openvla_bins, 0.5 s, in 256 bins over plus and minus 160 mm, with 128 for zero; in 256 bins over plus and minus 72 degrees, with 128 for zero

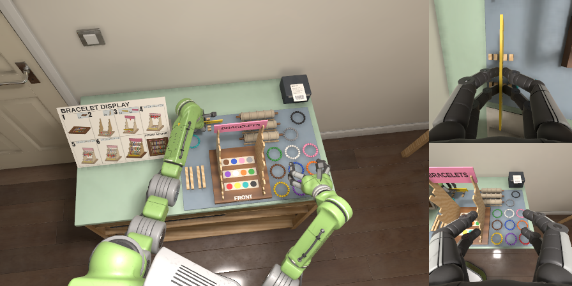R 312 86 1228, -9 -43 90, 99 -12 5, 78, tips 19 -47 147, 18 47 147, -18 47 146, -18 -47 147. L -64 -90 1574, 13 11 98, 10 99 -13, 0, tips 18 8 146, 18 -7 146, -18 -6 146, -18 10 146. Base. Camera 1474, 1 -42 -91

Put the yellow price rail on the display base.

128 128 128 128 128 128 159 128 128 128 128 128 128 128 128 128 128 128 128 147 107 67 129 129 128 0 128 128 128 128 128 128 128 128 128 128 128 128 128 128 128
